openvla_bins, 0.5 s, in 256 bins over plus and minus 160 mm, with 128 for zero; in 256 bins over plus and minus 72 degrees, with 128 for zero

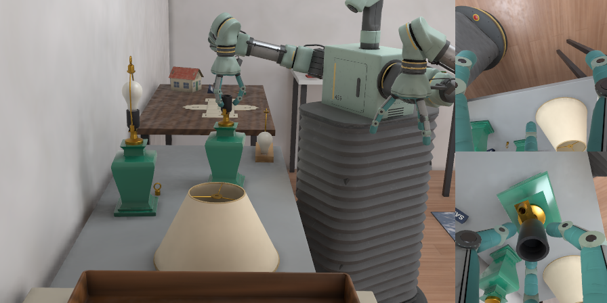R -6 -166 1880, -1 95 30, 52 26 -81, 44, tips 0 -30 146, 26 16 146, -26 15 146. L 454 -52 1450, -1 95 30, 29 29 -91, 142, tips 0 82 147, 71 -41 147, -71 -41 147. Base. Camera 1421, 1 -95 -30

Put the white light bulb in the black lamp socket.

128 91 117 128 128 128 79 128 128 128 128 128 128 128 128 128 128 91 117 128 128 128 255 128 128 128 128 128 128 128 128 128 128 128 128
